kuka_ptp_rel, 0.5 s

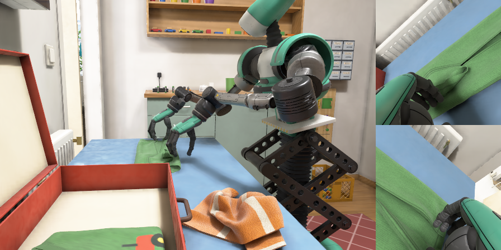R joints 40 41 -39 116 24 -80 46, 537 -159 27, -1 0 -100, 100 1 -1, 34, tips 15 22 124, 21 71 125, 4 71 125, -13 71 122, -28 74 109. L joints 68 59 -76 130 30 -77 75, 472 145 38, 1 0 -100, -100 -1 -1, 35, tips 15 -22 125, 21 -72 126, 4 -71 125, -12 -71 121, -27 -74 109. Torso joints 160. Base. Camera 578 1138 304, -12 -98 -17, -99 13 1

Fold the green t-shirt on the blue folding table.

R: PTP_REL {A1 0.14, A2 1.83, A3 2.10, A4 4.76, A5 2.32, A6 -3.88, A7 0.46}
R: GRIP(34.5)
L: PTP_REL {A1 1.35, A2 2.70, A3 2.54, A4 4.39, A5 3.62, A6 -2.61, A7 -0.51}
L: GRIP(34.8)
